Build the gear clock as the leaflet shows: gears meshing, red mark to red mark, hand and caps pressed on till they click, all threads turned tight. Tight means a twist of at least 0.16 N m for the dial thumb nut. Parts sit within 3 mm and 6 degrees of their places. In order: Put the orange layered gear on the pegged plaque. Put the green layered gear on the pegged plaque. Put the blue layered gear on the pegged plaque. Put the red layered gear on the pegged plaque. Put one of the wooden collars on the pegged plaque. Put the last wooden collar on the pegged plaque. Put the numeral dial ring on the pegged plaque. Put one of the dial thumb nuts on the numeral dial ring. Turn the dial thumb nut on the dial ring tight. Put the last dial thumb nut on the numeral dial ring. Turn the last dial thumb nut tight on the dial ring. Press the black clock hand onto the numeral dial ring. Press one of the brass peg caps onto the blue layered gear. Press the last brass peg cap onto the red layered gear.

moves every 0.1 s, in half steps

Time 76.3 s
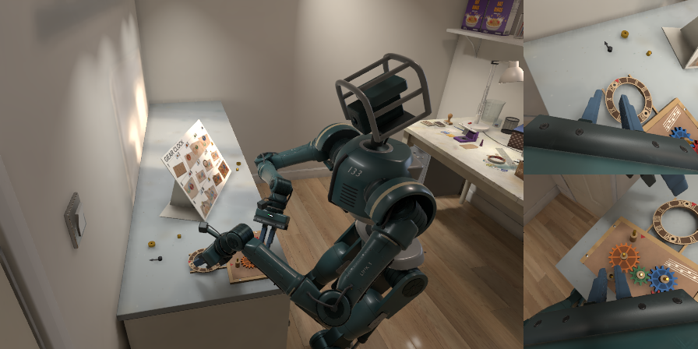C529 R503695476474579445409499542014e506669579 L453695460439572534548500587032e547680405

hold
hold
hold
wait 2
R501498502
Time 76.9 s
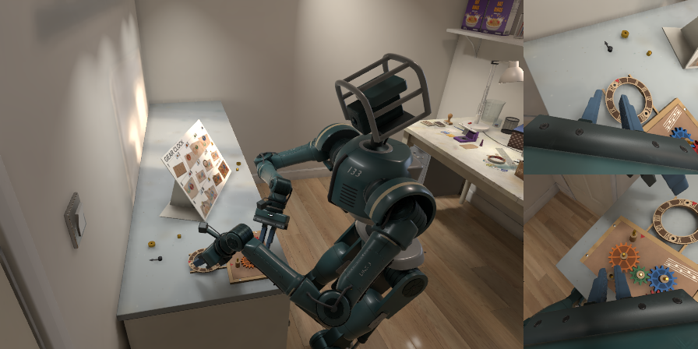C529 R503695476475580445409500542014e506669579 L453695460440572534548500587032e547680405

R501494502
R499494503499500498500
R500502500
R500510500
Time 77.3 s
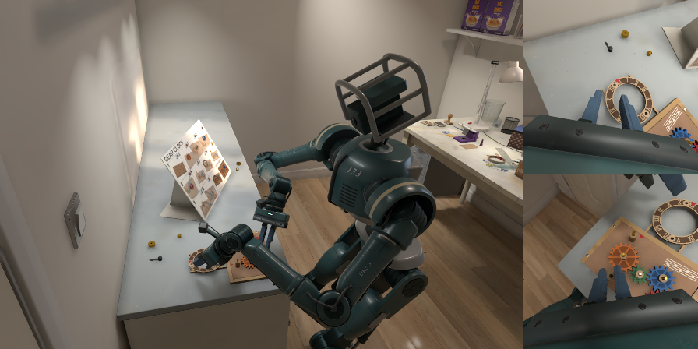C529 R503695477476580445409501541014e506668579 L453695460440572534548500587032e547680405

R500512500
R500510500
R500512500
R500512500
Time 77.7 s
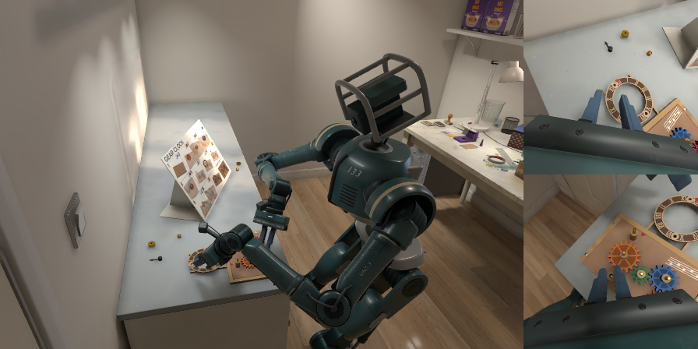C529 R503697476476580445409501541014e506670580 L453695460440572534548500587032e547680405

R500510500
R500510500
R500512500
R500512500
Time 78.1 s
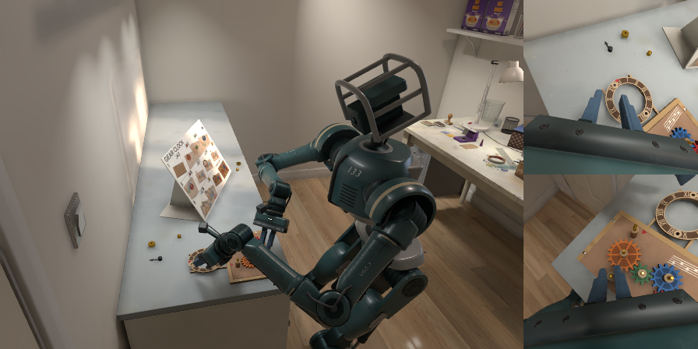C529 R503700476476580445409501542014e507671580 L453695460440572534548500587032e547680405

R500512500
R500510500
hold
hold
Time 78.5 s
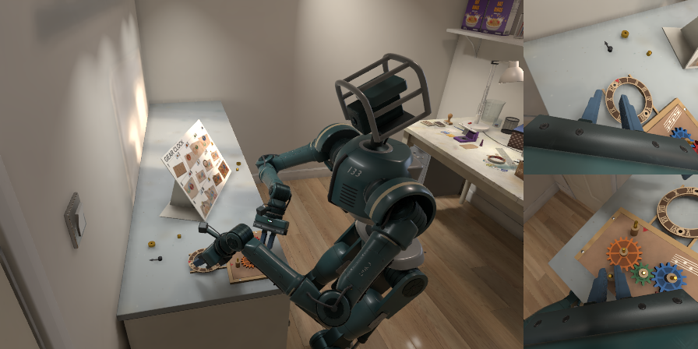C529 R503701476475580445409501542014e508672580 L453695460440572534548500587032e547680405

L496510502
L492522506
L484536513
L479544516
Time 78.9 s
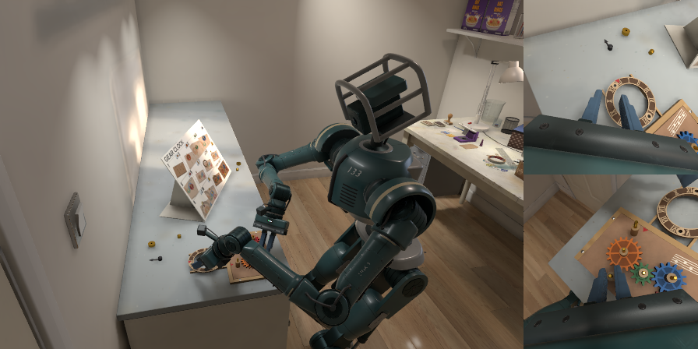C529 R503701476475580445409501542014e508672580 L451699461440572534549500587032e546681407

L480538513
L484524508
L493512504
hold
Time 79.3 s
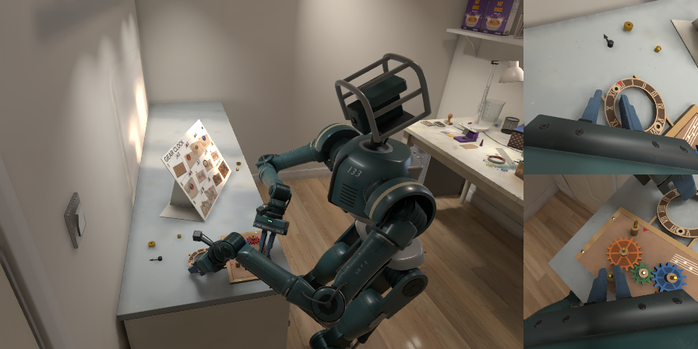C529 R503701476476580445409501542014e508672580 L447706463440572534549500587032e545682410

hold
hold
R500500500500500500518 L500500500500500500468
hold
hold
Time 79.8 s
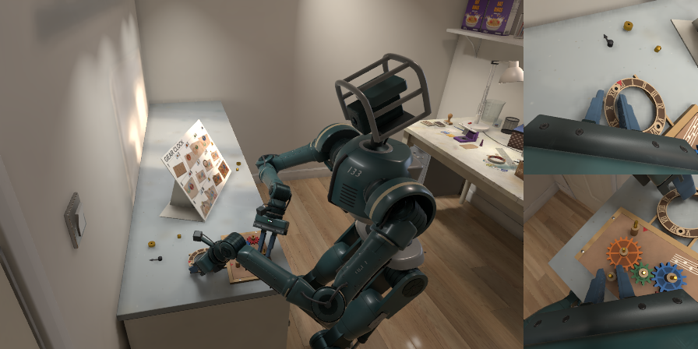C529 R503701476475580445409501542025e508672580 L447706464440572534549500587021e545682410

hold
hold
R500500500
R501492502 L500492500
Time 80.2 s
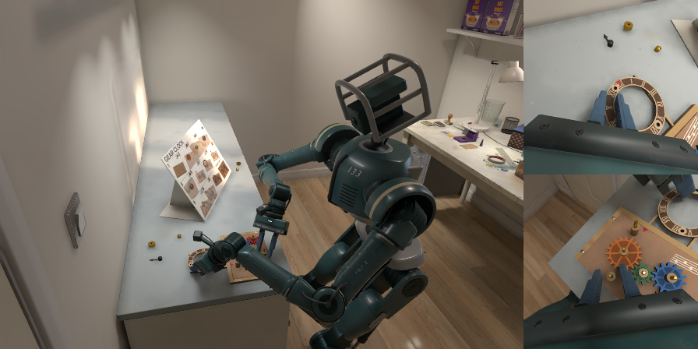C529 R503701477476580445409501542032e508672580 L447706464440572534549500587017e545682410

R504480507 L500480500
R504460512 L504460498
R502442517 L509438500
R488448520500506500500 L529436498
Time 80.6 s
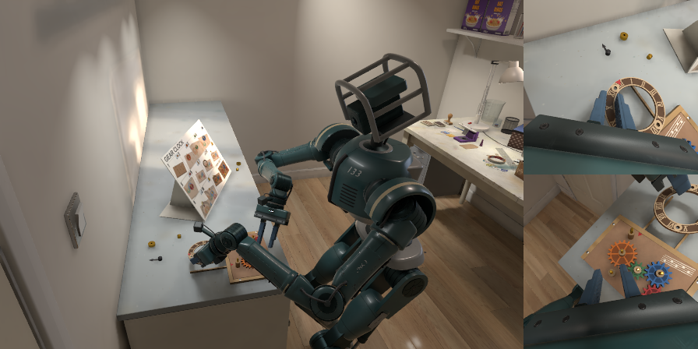C529 R504691480475580445409500542032e506668581 L449695464439572534548500587017e544679409

R459470517499512503500 L555452498
R431490514497516504503 L577474495
R406502514496522505500 L593488496
R393508516496526505500e502492512 L598494497
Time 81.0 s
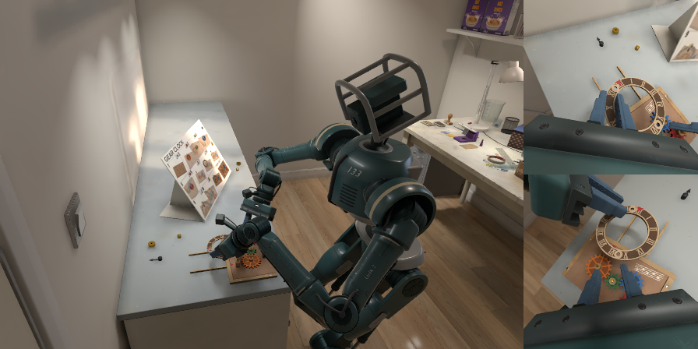C529 R487690483465578448416500555035e506665585 L467689463439572533548501588017e551680401

R391508517495526507500 L597496496
R388504515493526508500 L593502505
R390508516495526507500 L570510499
R416506513498518505503 L542514498
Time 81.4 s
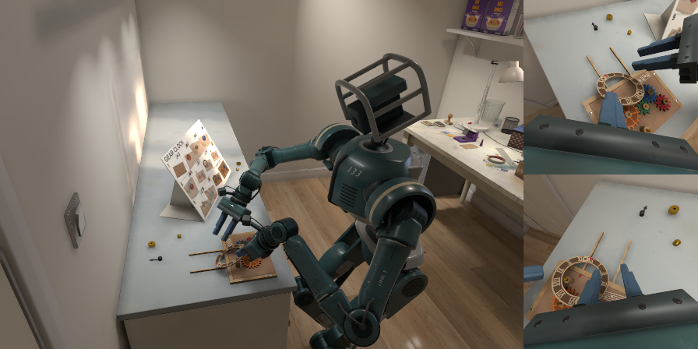C529 R463691487452574453428498570035e506665585 L484690462439572533548500588000e562682394

R463504506499508503500
hold
hold
hold
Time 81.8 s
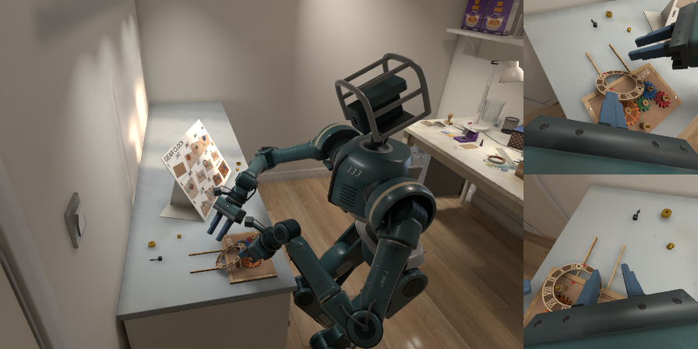C529 R461691487451574453430498571038e506665584 L485690462439572534548500587000e564683393

R486502503500504500504 L496502500498498496510
R466502505498508501500 L488504499497494490512
R438502508497514504500 L478508498497490481500
R416504513496520505500 L471510497493488474511
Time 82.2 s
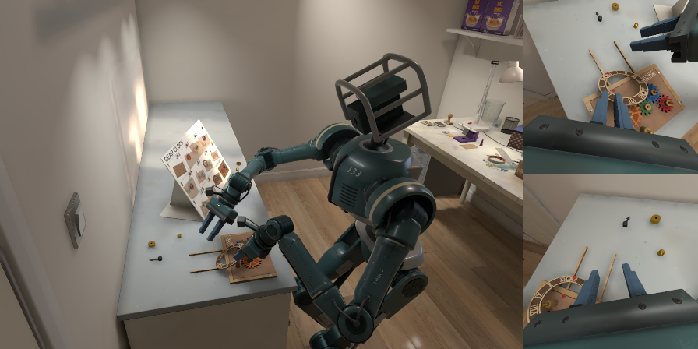C529 R451692489446572457436498577042e505665583 L482692462446579529543497590016e559682396

R405506517496522505500 L467510497491486471500
R398506518497524506500 L465510498492484468510
R396506517495524507500 L467510497492484468500
R396506517495524507500 L470508498492486472503
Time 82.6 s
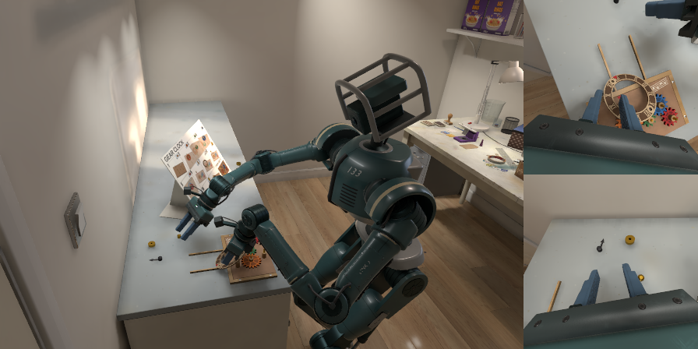C529 R428694492437569465451499587042e503665576 L474694461463591518532494595034e545677404

R398504518497524506500 L479506500494490480500
R409502517497522506500 L488504499495494487500
R434500513497518506500
R458500507497512504500 L497498499500498500500
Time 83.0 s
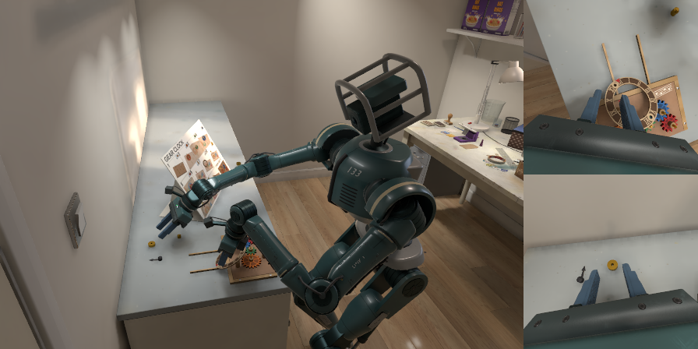C529 R411695495430566473464500593042e501664566 L472694461471595514527494596034e540674409

R480500504
L500500500500500500500
hold
hold
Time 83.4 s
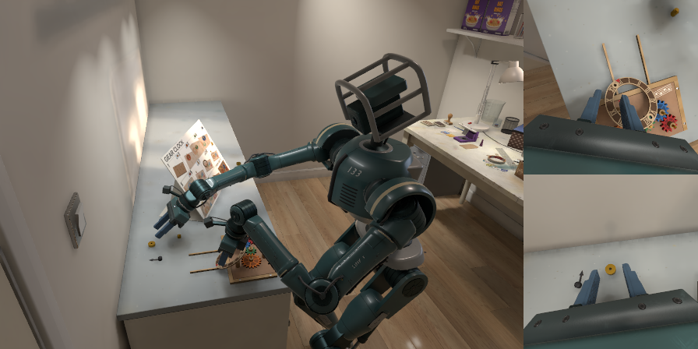C529 R409695496429566474465500594042e500663564 L472694461471594514527494596034e540674409

L498508501
L498518501
L499528503
L499532503
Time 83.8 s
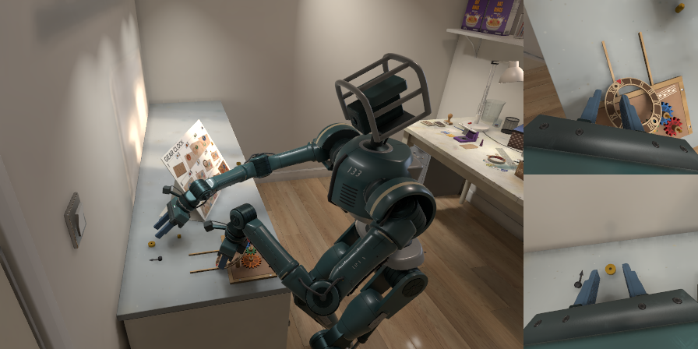C529 R409695496429566474465500594042e500663564 L471699462471594514527494596034e541675409

L499530503
L501522502
L501510502
hold
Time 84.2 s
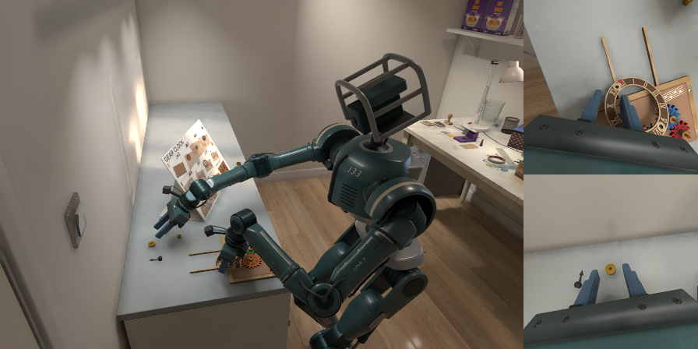C529 R409695496429566474465500594042e500663564 L471703462470594514527494596034e542677409

hold
L500500500500500500466
hold
hold
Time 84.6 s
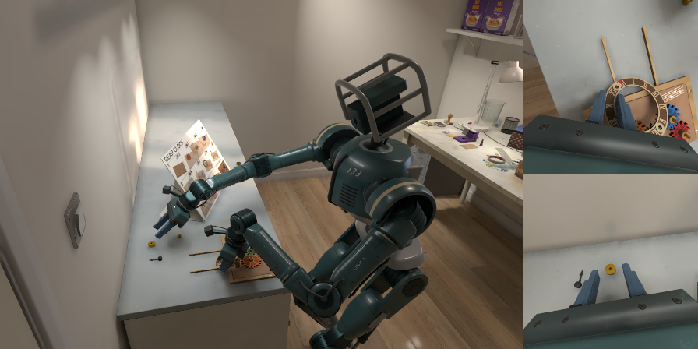C529 R409695496429566474465500594042e500663564 L471703462470594514527494596019e542677409

hold
hold
hold
L500494500501500502500
L498486501503502505500
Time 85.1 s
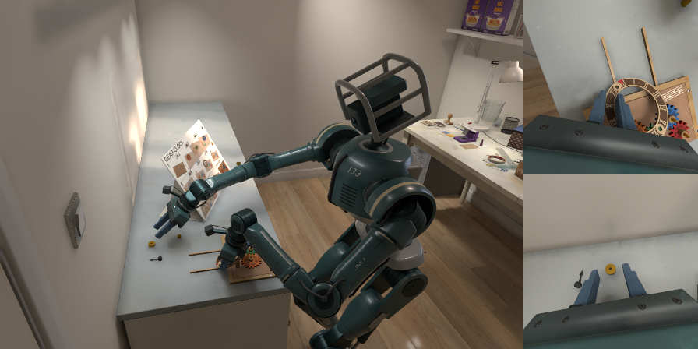C529 R409695496429566474465500594042e500663564 L471702462469594515527494596018e542677409

L498474501502506512500
L500464500504508520500
L504464500506508524500
L509476500507510526500
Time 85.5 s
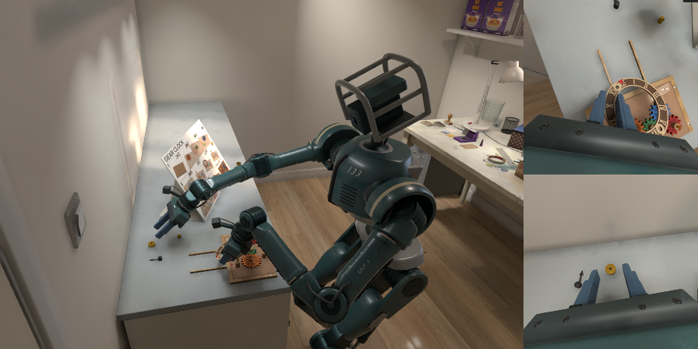C529 R409695496429566474465500594042e500663564 L472695462456588520534495594018e545677405

L510482502507510526500
L512484501507510526500
L518484500507510526500
L531488499507510526500
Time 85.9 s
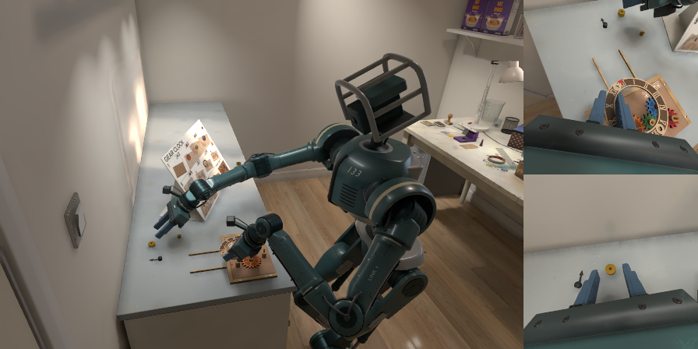C529 R409695496429566474465500594042e500663564 L475691462441576528542498591018e554680398

L546494498506508524500
L556504499506508520500
L547514500505506513500
L524522498
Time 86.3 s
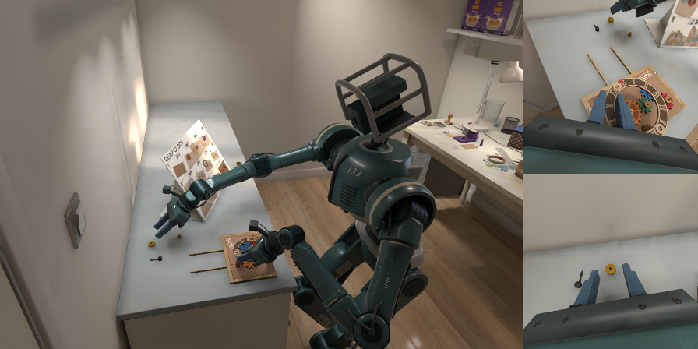C529 R409695496429566474465500594042e500663564 L486693462434567534546501589018e568684391

L506520499
L500512500500500500500
hold
hold
hold
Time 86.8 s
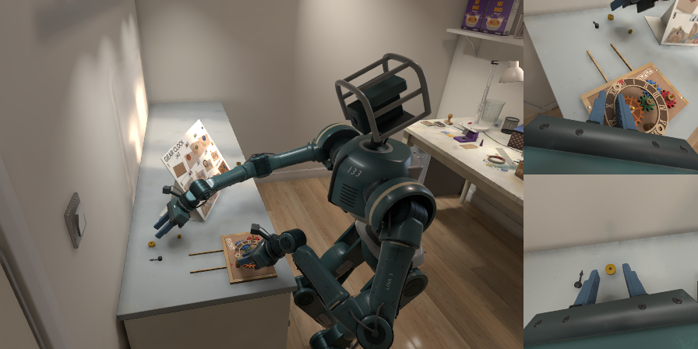C529 R409695496429566474465500594042e500663564 L486695462433566534546501589018e570685391

L500500500500498500500
L501504502499494498500
L501508502499492498500
L500510500
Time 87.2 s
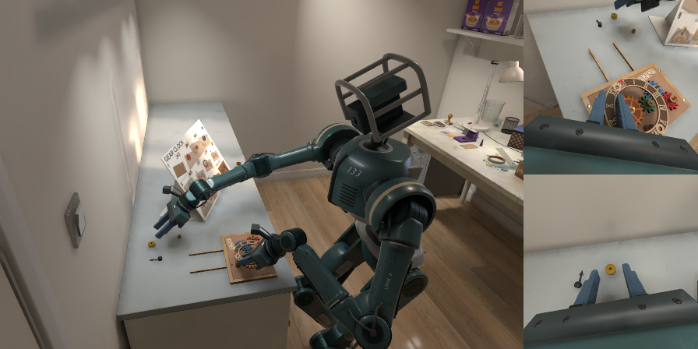C529 R409695496429566474465500594042e500663564 L486696462433567531543501590018e570686392

L501510502
L500512500
L500512500
L500512500
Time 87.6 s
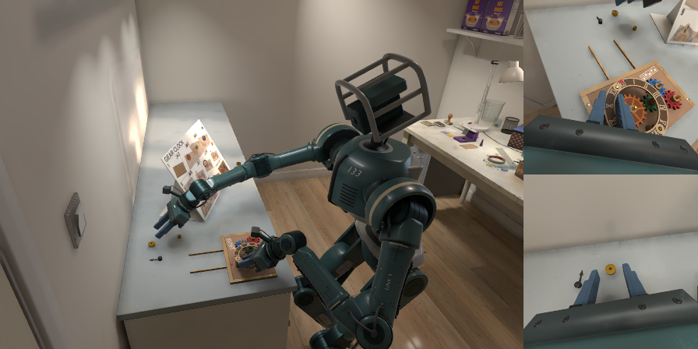C529 R409695496429566474465500594042e500663564 L486699462433567531542501591018e571687393

L500510500
L500510500
L500508500
hold
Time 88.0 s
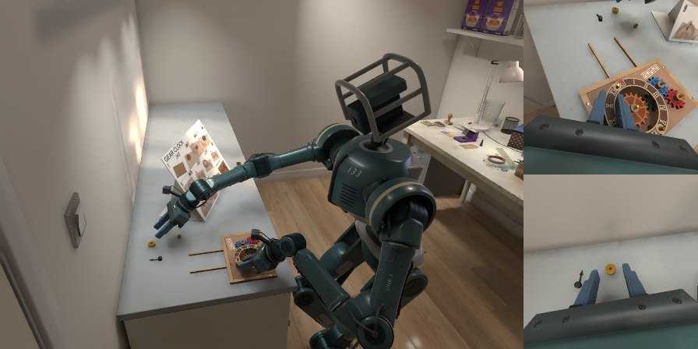C529 R409695496429566474465500594042e500663564 L486701462433567531543501591018e572687393

hold
hold
R495510496
R491522491
R482534487
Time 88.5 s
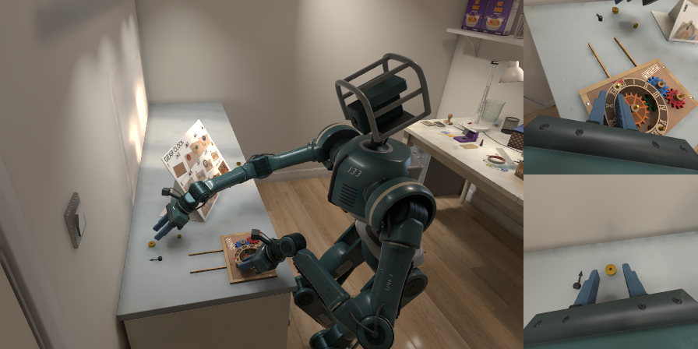C529 R408697495429566474465500594042e500664562 L486701462433567531542501591018e572687393

R475542486 L500500500
R476536490
R483524493
hold
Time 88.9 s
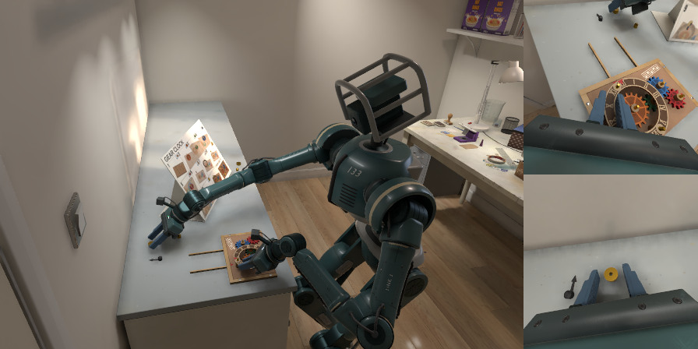C529 R403705492429566474465500594042e500664554 L486701462433567531542501591018e572687393

R497502499
hold
hold
R502498499500500500460 L500500500500500500514
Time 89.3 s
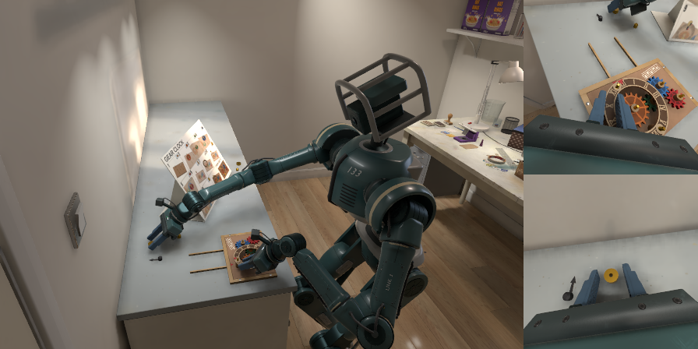C529 R403705492429566474465500594040e500664554 L486701462433567531543501591018e572687393

R500500500500500500460
R500500500500500500464
R500500500
hold
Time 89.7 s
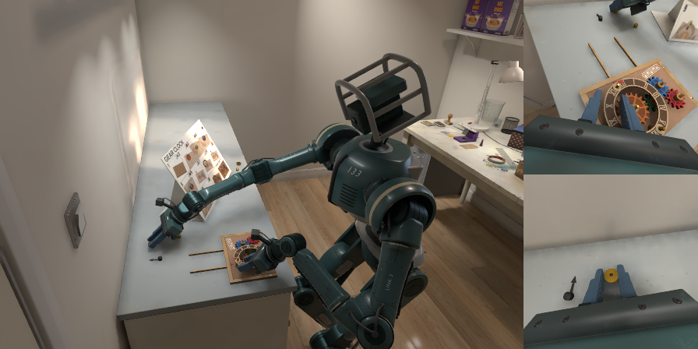C529 R403705492429566474465500594023e500664554 L486701462433567531543501591032e572687393

hold
R500498500 L502498499
R500484500 L505488497
R502466499 L512472493
R510444497500498500500 L520452487
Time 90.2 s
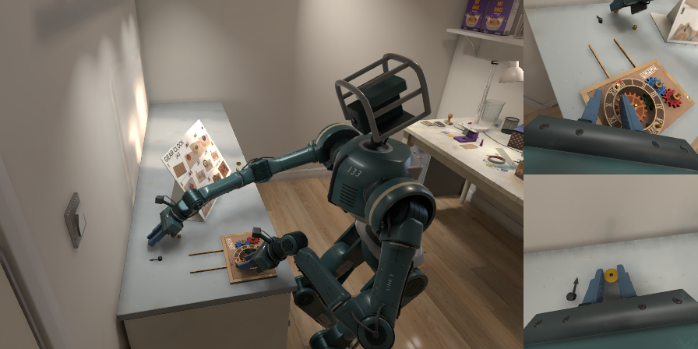C529 R403702492429566474465500594023e500663555 L488698461432567531543501591032e572686392

R520432491500492500500 L528442476
R550446480500482500500 L529454453499496498500
R579470469500474500500 L528474429497494495500
R597488464501468497500e510508556 L526484413499494494500
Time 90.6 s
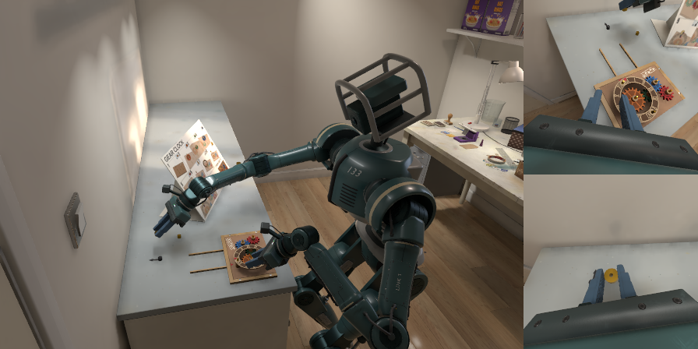C529 R414690488433565465454500589023e500662564 L494688451433568528540501592032e577679384

R603496463501464497500 L526486404499492494500
R606498461499464498500 L527486402498492492500
R608498460499464498500 L526488400498492492500
R608498460501464497500 L525488403497492495500
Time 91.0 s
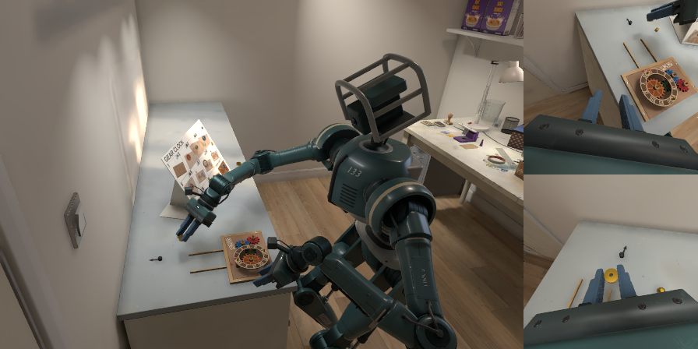C529 R437688480444565449432500573023e502664574 L500685429435572524534500594032e594663372

R606498461499462498500 L525488412497492495500
R606498461499462498500 L518492436
R607498463499464498500 L511494460498498496500
R609496462500464500500e502498508 L506498481499498498500
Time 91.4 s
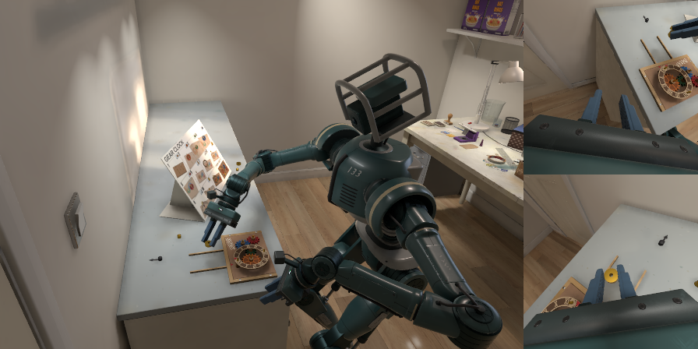C529 R461687472461565435414500552023e504666578 L504682414436574520531500595032e606644368

R605498464500464500500 L501500493
R587504472501470497500
R567512478501478497500
R538522486500488500500
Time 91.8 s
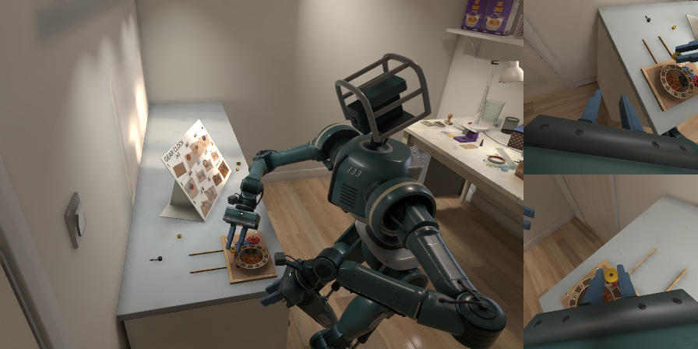C529 R480688466476566429405500532023e504666578 L504682414436574520530500595032e606643368

R515528494500494500500
R504520498
R500506500
hold
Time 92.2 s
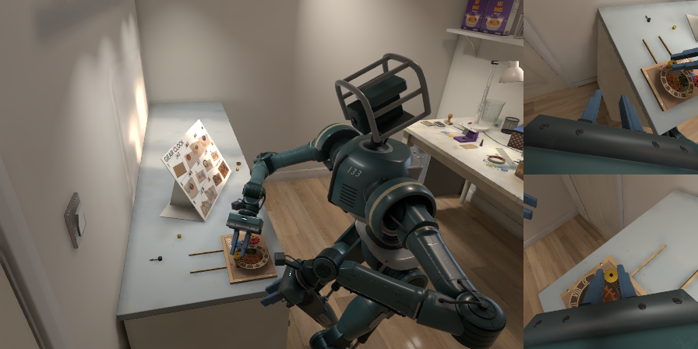C529 R482692465478566428404500529023e505668578 L504682414436574520530500595032e606643368

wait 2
R499502503
R501504502
R500508500
R500510500
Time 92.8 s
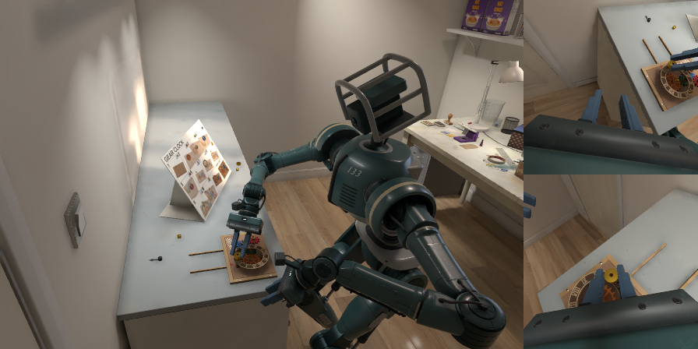C529 R482693465478566428404500529023e506669578 L504682414436574520530500595032e606643368

R500512500
R500512500
R500508500
R500500500
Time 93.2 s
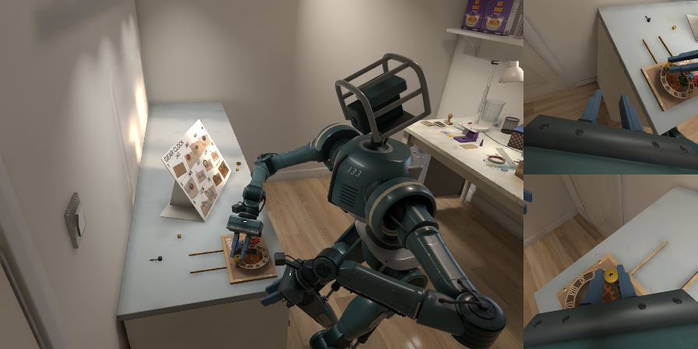C529 R482695465478566428404500529023e506670578 L504682414436574520530500595032e606643368

hold
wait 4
R500500500500500500513
hold
hold
